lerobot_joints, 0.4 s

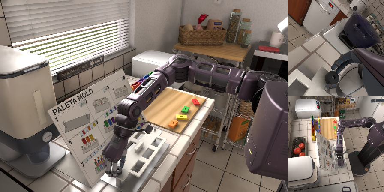R joints 94 19 -110 87 107 -35 -20, 502 78 80, 0 0 -100, 20 98 0, 31, tips 13 18 104, 20 61 106, 6 62 105, -8 34 56, -18 33 50. Torso joints 729. Base. Camera 292 556 643, 23 -85 -48, -96 -28 3
{"j1.pos": 93.9, "j2.pos": 18.8, "j3.pos": -110.4, "j4.pos": 87.2, "j5.pos": 107.5, "j6.pos": -35.3, "j7.pos": -19.7, "grip.pos": 39, "thumb_x.pos": 12.7, "thumb_y.pos": 17.6, "thumb_z.pos": 104.4, "index_x.pos": 19.9, "index_y.pos": 61.2, "index_z.pos": 105.5, "middle_x.pos": 5.7, "middle_y.pos": 61.6, "middle_z.pos": 105.1, "ring_x.pos": -8.3, "ring_y.pos": 34.0, "ring_z.pos": 55.6, "little_x.pos": -18.0, "little_y.pos": 32.6, "little_z.pos": 50.1, "t1.pos": 728.9, "forward.pos": 0.0, "left.pos": 0.0, "turn_left.pos": 0.0}

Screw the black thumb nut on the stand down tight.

{"j1.pos": 93.5, "j2.pos": 18.7, "j3.pos": -110.1, "j4.pos": 86.9, "j5.pos": 107.8, "j6.pos": -35.6, "j7.pos": -20.3, "grip.pos": 36, "thumb_x.pos": 12.7, "thumb_y.pos": 20.2, "thumb_z.pos": 104.4, "index_x.pos": 19.9, "index_y.pos": 58.2, "index_z.pos": 105.5, "middle_x.pos": 5.7, "middle_y.pos": 59.1, "middle_z.pos": 105.1, "ring_x.pos": -8.5, "ring_y.pos": 34.1, "ring_z.pos": 55.8, "little_x.pos": -17.3, "little_y.pos": 32.7, "little_z.pos": 49.4, "t1.pos": 728.9, "forward.pos": 0.2, "left.pos": 0.0, "turn_left.pos": 0.0}
